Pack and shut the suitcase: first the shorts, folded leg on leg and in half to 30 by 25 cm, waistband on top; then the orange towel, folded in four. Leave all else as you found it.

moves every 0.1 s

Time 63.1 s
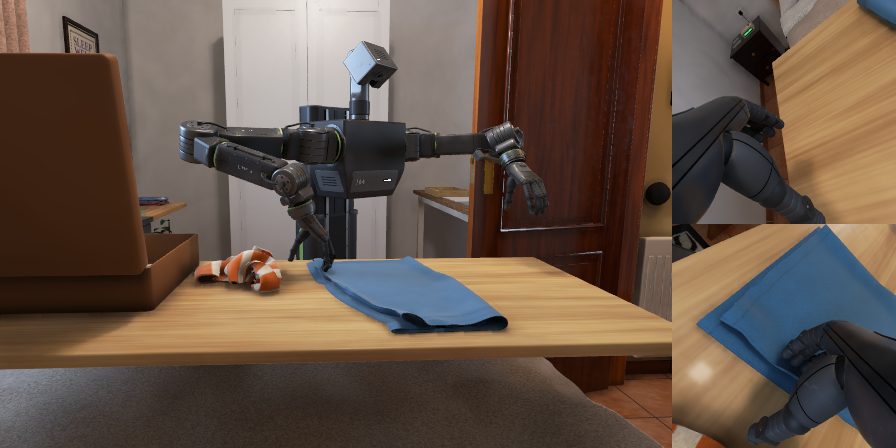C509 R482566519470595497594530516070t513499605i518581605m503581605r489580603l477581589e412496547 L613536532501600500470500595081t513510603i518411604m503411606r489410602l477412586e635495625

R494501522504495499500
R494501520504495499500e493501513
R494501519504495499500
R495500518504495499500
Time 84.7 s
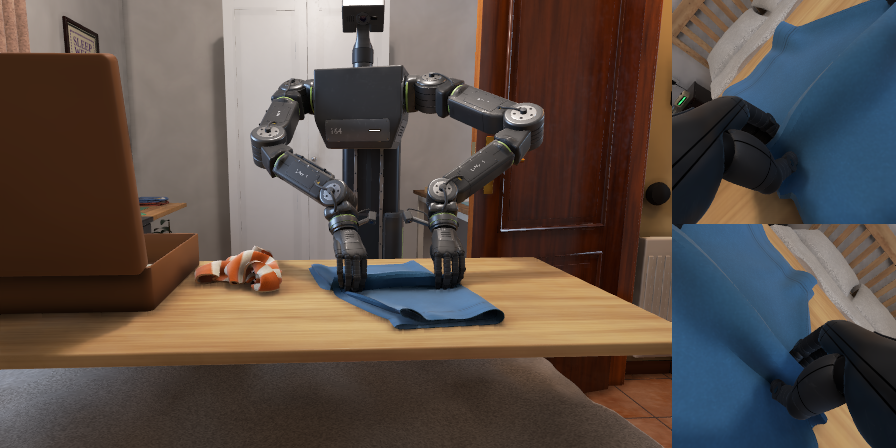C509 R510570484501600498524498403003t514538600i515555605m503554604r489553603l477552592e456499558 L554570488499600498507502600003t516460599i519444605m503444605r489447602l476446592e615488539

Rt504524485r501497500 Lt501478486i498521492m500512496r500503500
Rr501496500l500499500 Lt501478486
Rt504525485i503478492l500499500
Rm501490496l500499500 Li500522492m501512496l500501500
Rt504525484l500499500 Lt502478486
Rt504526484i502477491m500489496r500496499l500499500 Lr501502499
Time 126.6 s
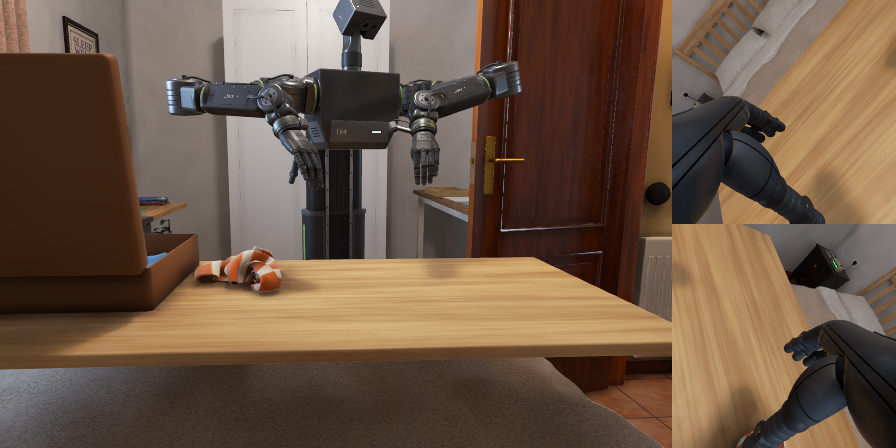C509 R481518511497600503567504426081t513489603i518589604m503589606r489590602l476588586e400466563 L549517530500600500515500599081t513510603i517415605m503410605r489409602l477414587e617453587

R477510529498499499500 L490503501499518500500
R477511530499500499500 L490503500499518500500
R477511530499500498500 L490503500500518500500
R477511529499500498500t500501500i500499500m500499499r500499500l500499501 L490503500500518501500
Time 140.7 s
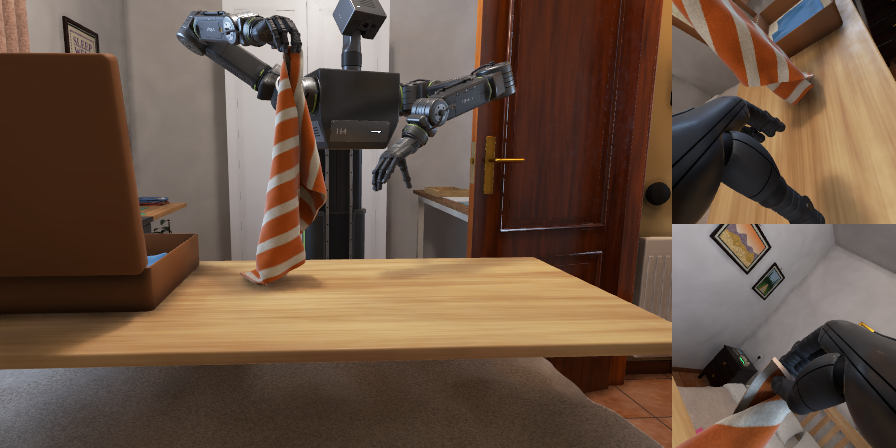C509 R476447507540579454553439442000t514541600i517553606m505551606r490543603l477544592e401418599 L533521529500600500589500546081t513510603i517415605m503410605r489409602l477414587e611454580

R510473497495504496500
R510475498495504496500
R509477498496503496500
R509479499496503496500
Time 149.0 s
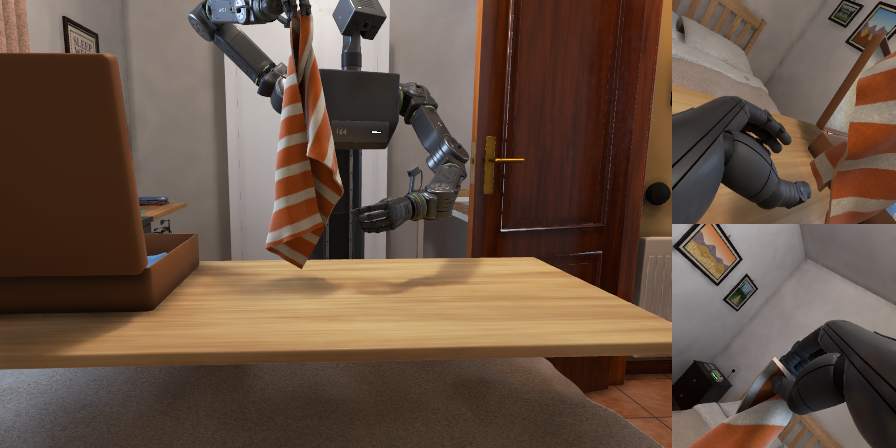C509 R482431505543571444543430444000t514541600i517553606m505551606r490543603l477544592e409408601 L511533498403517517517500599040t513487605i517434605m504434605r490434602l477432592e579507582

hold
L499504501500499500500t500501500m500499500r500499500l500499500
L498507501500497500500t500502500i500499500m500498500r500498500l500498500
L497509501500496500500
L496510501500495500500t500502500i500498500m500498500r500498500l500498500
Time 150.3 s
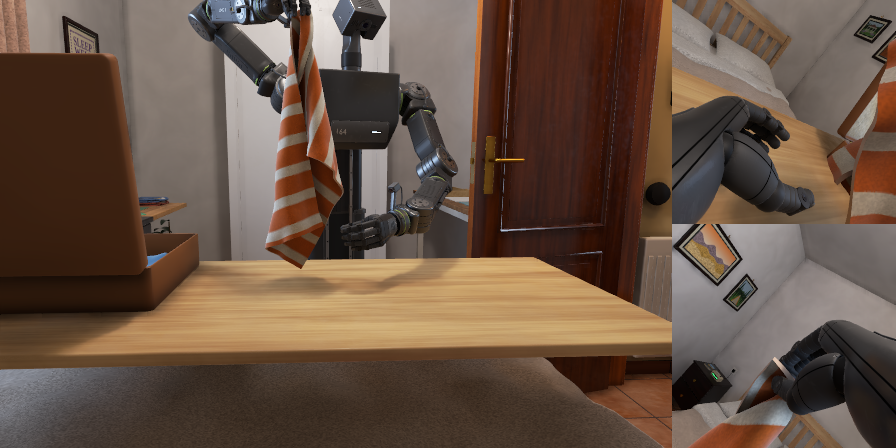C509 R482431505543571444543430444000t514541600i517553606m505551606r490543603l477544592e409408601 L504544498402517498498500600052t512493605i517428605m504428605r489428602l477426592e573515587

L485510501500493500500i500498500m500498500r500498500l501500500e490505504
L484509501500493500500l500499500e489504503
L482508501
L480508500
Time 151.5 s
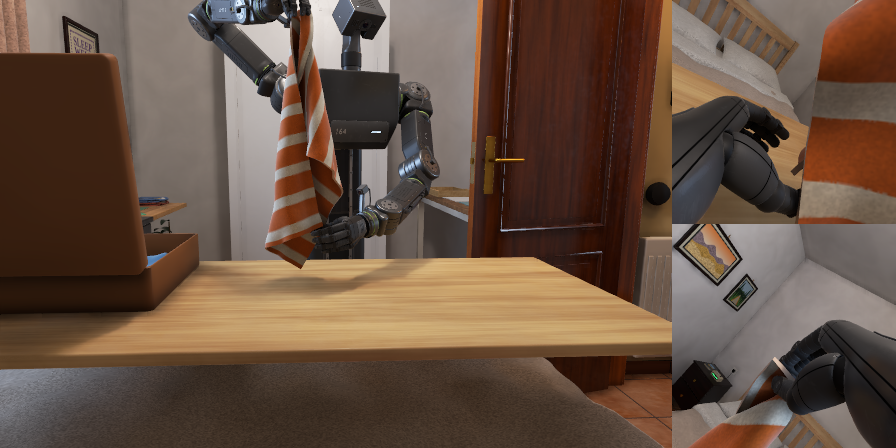C509 R482431505543571444543430444000t514541600i517553606m505551606r490543603l477544592e409408601 L488544497402518491491500600055t512495605i517427605m504427605r489426602l477424592e561516587

L500485501
L500487501
L501489501
L501490501
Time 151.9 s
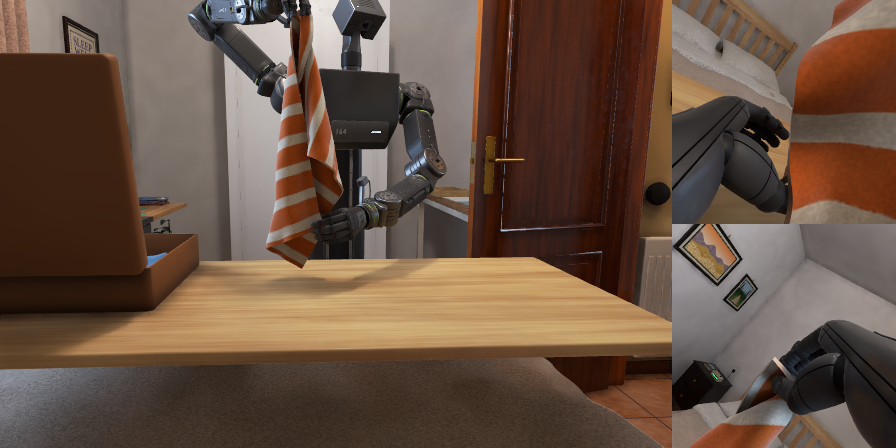C509 R482431505543571444543429444000t514541600i517553606m505551606r490543603l477544592e409408601 L488539497402518491491500600055t512495605i517427605m504427605r489426602l477424592e565515586

hold
hold
hold
L500500501
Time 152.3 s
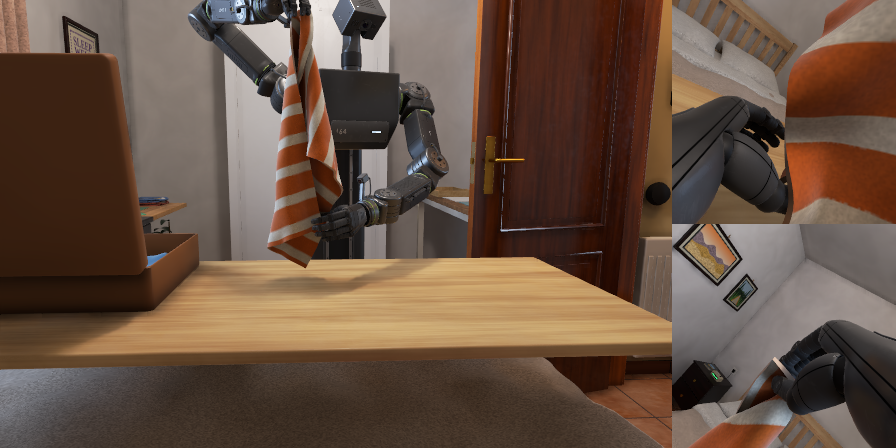C509 R482431505543571444543429444000t514541600i517553606m505551606r490543603l477544592e409408601 L488538497402518491491500600055t512495605i517427605m504427605r489426602l477424592e566514586

hold
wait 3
Lt500499500i500501500m500502500r500501500l500502500
Lt501494500i500503500r500506500l500506500
L500500500t500499500i500501500m500501500r500501500l500503500
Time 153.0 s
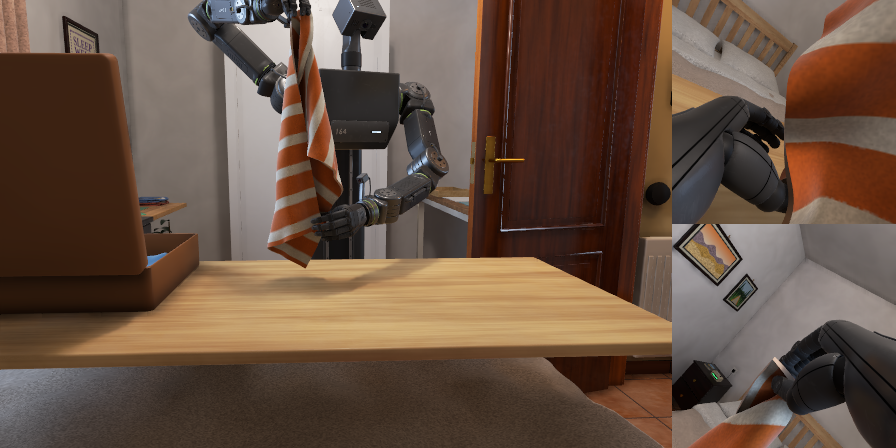C509 R482431505543571444543430444000t514541600i517553606m505551606r490543603l477544592e409408601 L488538497402518491491500600053t512493605i517428605m504428605r489428602l477428592e566514586

Lt501493500i500504500m500502500r500504500l500503500
Lt500501500i500501500m500501500r500499500l500498500
hold
Lt500501500r500502500l500501500
L501500501t500493500i500503500m500502500r500506500l500506500
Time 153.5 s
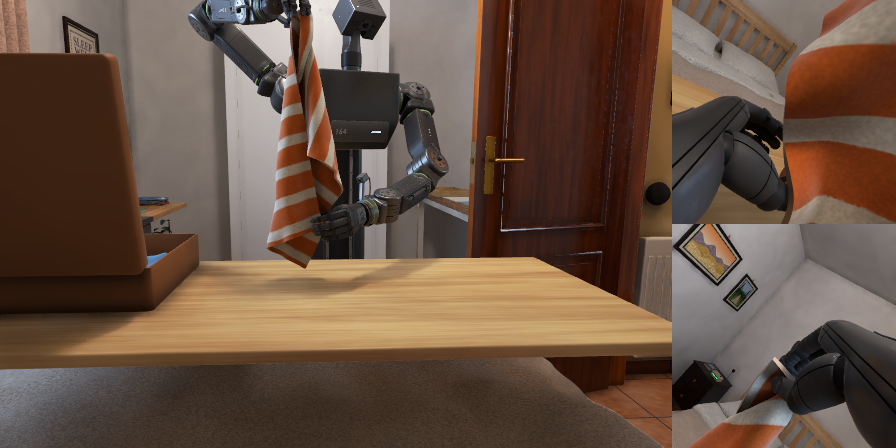C509 R482431505543571444543430444000t514541600i517553606m505551606r490543603l477544592e409408601 L488538497402518491491500600049t513491605i517430605m504429605r489429602l477428592e566514586

Lt500499500i500501500m500501500r500501500l500501500
Lt500494499i500504500m500502500r500503500l500502500
Lt500502500i500501500r500499500l500498500
Lt500499500i500503500m500504500r500502500l500502500
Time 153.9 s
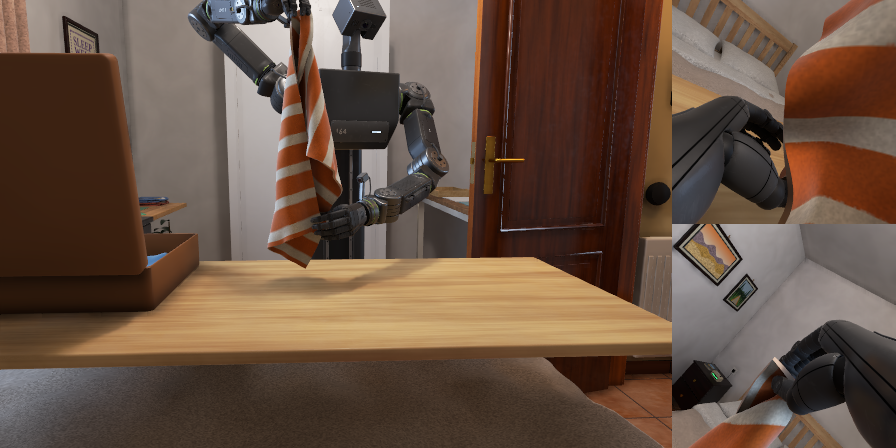C509 R482431505543571444543430444000t514541600i517553606m505551606r490543603l477544592e409408601 L488538497402518491491500600042t513487604i517433605m504431605r489433603l477431592e567514586

Lt500495500i500503500m500502500r500505500l500505500
Lt500499500i500501500r500501500l501500500
L500500501t500497500i500503500m500504500r500503500l500502500
Lt501488498i500507499r500504500l500505500
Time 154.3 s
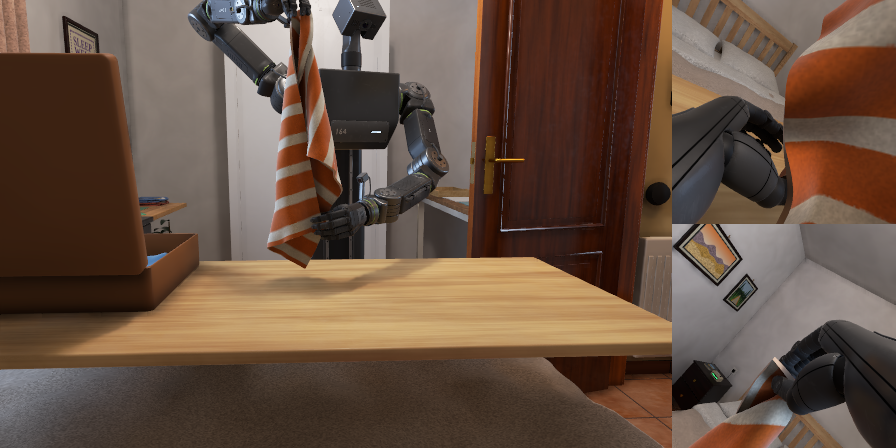C509 R482431505543571444543429444000t514541600i517553606m505551606r490543603l477544592e409408601 L488538497402518491491500600038t513485605i517435605m504434605r489435603l477433592e567514586

Lt500499500i500501500m500501500r500502500l500499500
Li501500500m500501500l500500499
Lt499503501i500501500m500504500r500501500l500502500
Lt500494499i500504499m500502499r500505500l500507500
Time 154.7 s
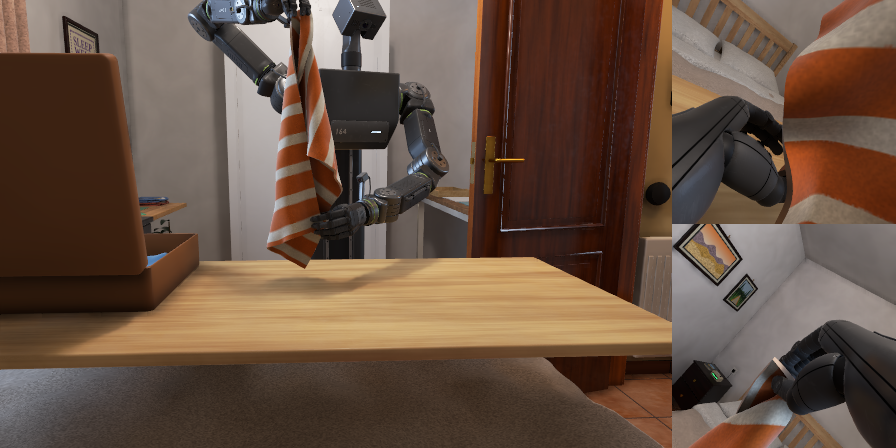C509 R482431505543571444543429444000t514541600i517553606m505551606r490543603l477544592e409408601 L488537497402518491491500600031t513482605i518439605m504438605r489439603l477437592e567514586

Lt500499500i500501500m500501500r500502500l500502500
L501500500t500495499i500502500m500501500r500503500l500503500
Lt501487497i500507499m500504500r500503500l500503500
Lt500499500i500503500m500503500r500502500l500502500
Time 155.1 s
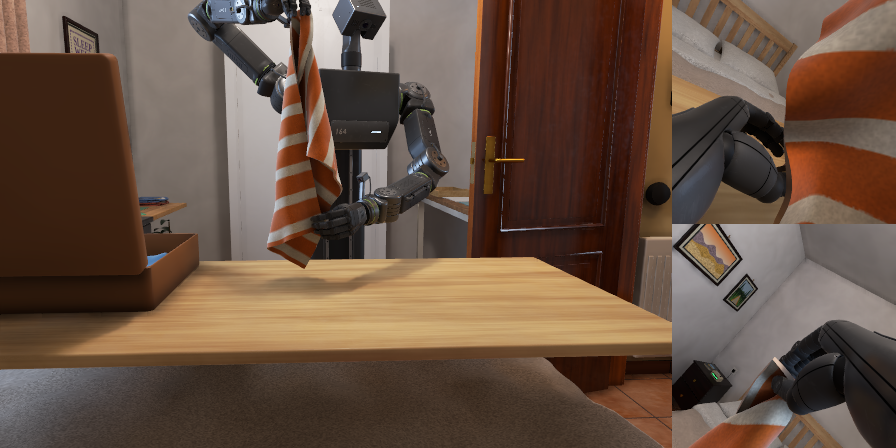C509 R482431505543571444543429444000t514541600i517553606m505551606r490543603l477544592e409408601 L488537497402518491491500600017t513472603i518444604m504441605r489443603l477441592e567514586

L500500501t500496500i500503500r500503500l500503500
Lt501486495i500508498m500505499r500503500l500504500
Lt500501501i500502500m500503500r500502500l500502500
Lt500502501m499500500r500503499l500503500
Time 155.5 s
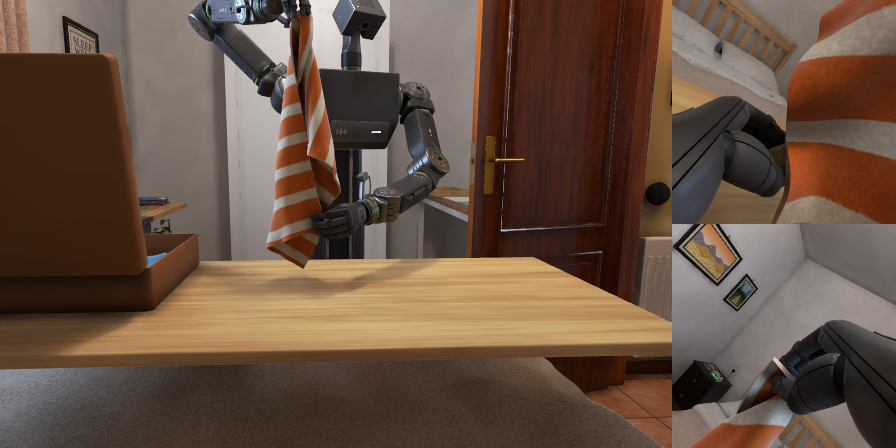C509 R482431505543571444543429444000t514541600i517553606m505551606r490543603l477544592e409408601 L488537497402518491491500600009t513468602i518448604m504445604r489446603l477444592e567514586

L500500501t500496499i500503500m500502500r500504500l500503500
Lt502484494i500509498m500504499
Lt503477490i499513496m500507498r500502500l500502500
Lt503476486i499515494m500508497r500502500l500502500
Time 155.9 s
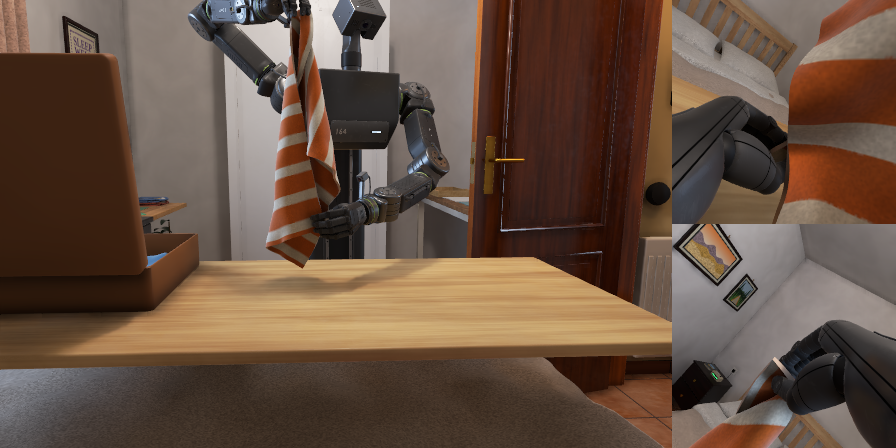C509 R482431505543571444543430444000t514541600i517553606m505551606r490543603l477544592e409408601 L488537497402518491491500600001t513462601i517450604m503448604r489449602l476448592e567514585

Lt504474484i499517492m500508497r500503500l500503500
L501500501i499519491m501508497
Lt504474483m501508497l500502500
Lm501509497r500502500l500502500
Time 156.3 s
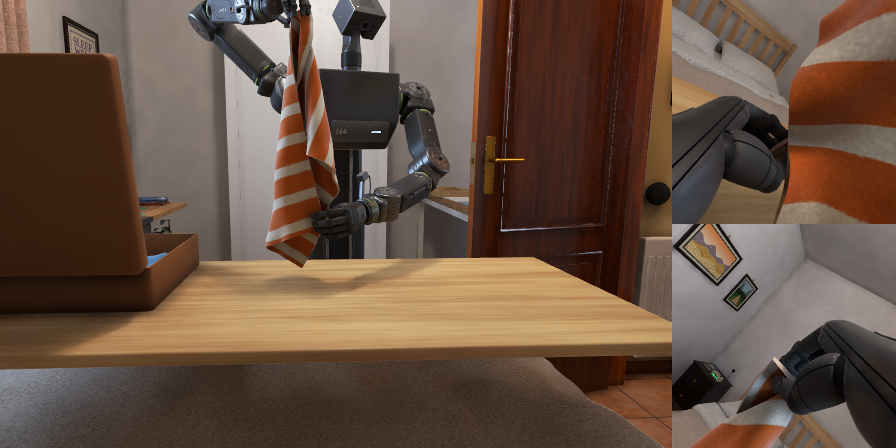C509 R482431505543571444543429444000t514541600i517553606m505551606r490543603l477544592e409408601 L488537497402518491491500600000t515461601i521450604m504448604r489452603l476450592e567514585

L500500500t503474483
Lm500510496
Lt503473483i495519492
Ll501501500
Li495520491m500510496r500501500
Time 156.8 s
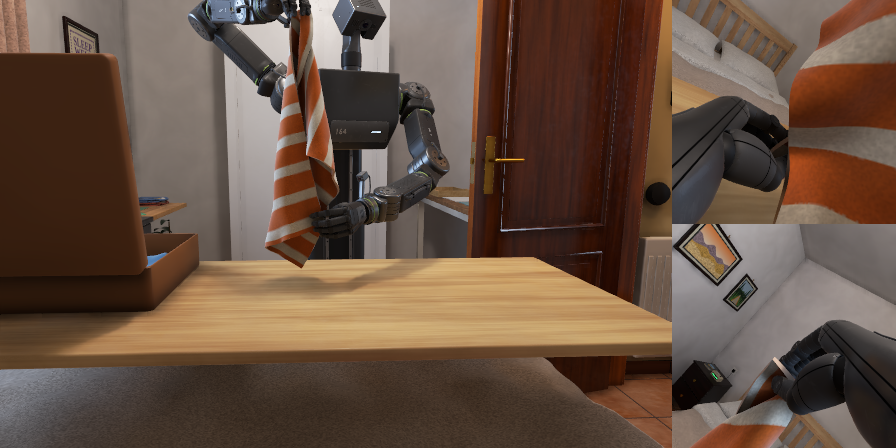C509 R482431505543571444543429444000t514541600i517553606m505551606r490543603l477544592e409408601 L488537497402518491491500600000t515461601i521450605m504449604r489454603l477452592e567514585

Lt503473482i496521490l500501500
Li496522490m500511496l500501500
hold
Lr500501500
Lt505472482l500501500
hold
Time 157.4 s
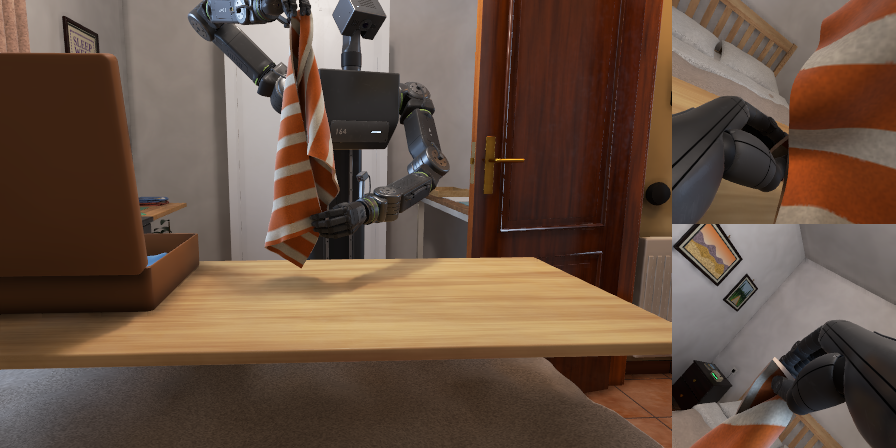C509 R482431505543571444543430444000t514541600i517553606m505551606r490543603l477544592e409408601 L488537497402518491491500600000t513461601i518449605m503450605r489455603l477454592e567514585

Lt505472481i499523489
Lm501511495r500501500
Lt505472481
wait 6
B501505492
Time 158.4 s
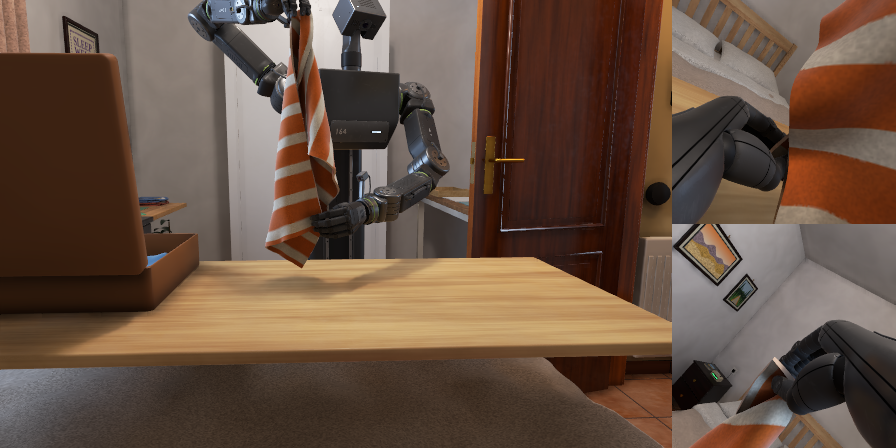C509 R482431505543571444543430444000t514541600i517553606m505551606r490543603l477544592e409408601 L488537497402518491491500600000t513461601i517449605m504450605r489456603l477454592e567514585

B504514477
B508524458
B511532444
B513537436
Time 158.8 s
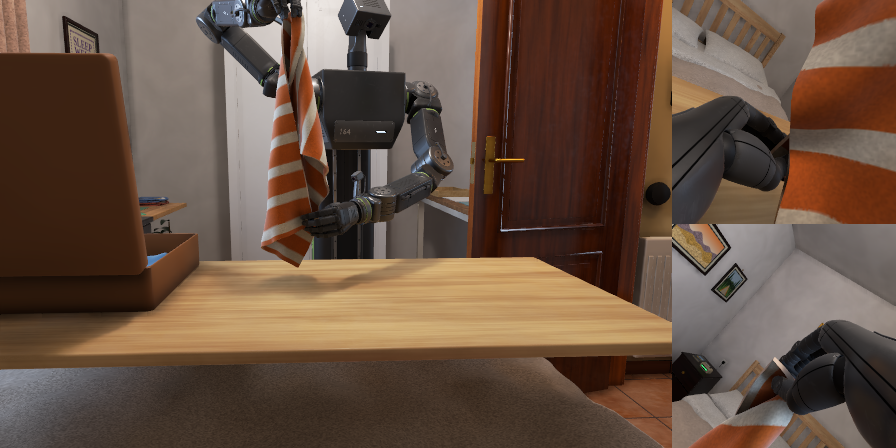C509 R476431508537571440537429440000t514541600i517553606m505551606r490543603l477544592e415407612 L482537500402518501501500600000t513461601i517450605m504450605r489456603l477454592e570514580

B513537437
B511532445
B508524459
Rt504525483 B504513477
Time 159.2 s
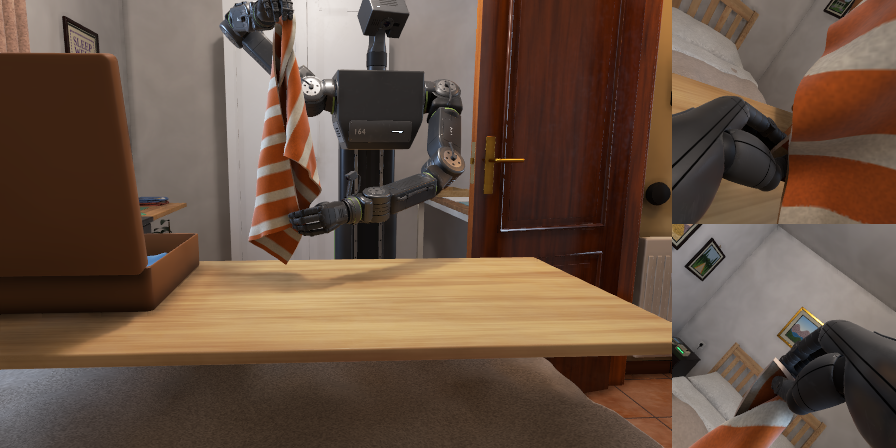C509 R472431515527571435527430435000t514541600i517553606m505551606r490543603l477544592e425408627 L476537505403517517517500599000t513461601i517450605m504450605r489456603l477454592e574514571

hold
hold
hold
hold
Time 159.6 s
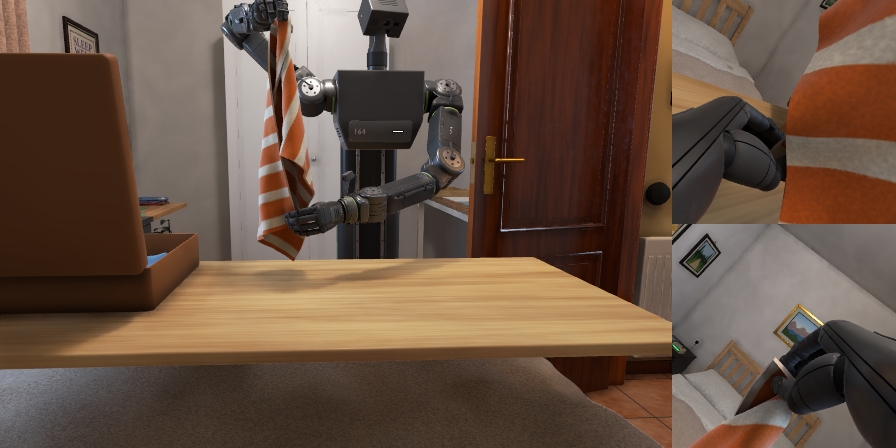C509 R469431516527571435526429434000t514541600i517553606m505551606r490543603l477544592e426408628 L474537506403518518518500598000t513461601i517450605m504450605r489456603l477454592e574514570

hold
hold
hold
hold
